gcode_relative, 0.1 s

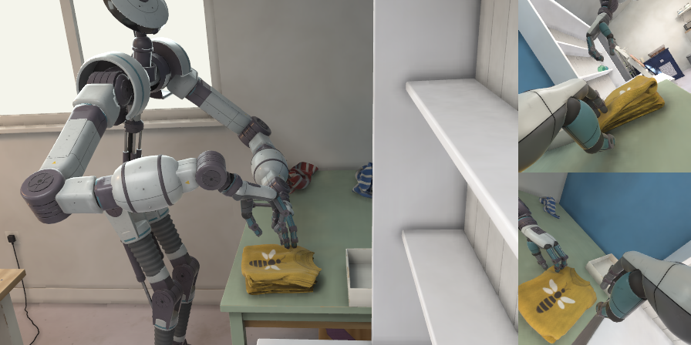R 596 -452 1010, 13 4 -99, 83 54 14, 30, tips 21 33 153, 30 84 155, 6 83 155. L 598 -225 830, 27 -55 -79, -36 70 -61, 52, tips 21 -22 153, 30 -94 155, 6 -95 154. Base. Camera 970 -1756 1685, -27 90 -35, 96 26 -7

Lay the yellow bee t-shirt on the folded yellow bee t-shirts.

T1 G91 G1 X0.0 Y0.0 Z0.0 A0.0 B0.0 C0.0 S30.1
T2 G91 G1 X1.3 Y-2.4 Z-0.2
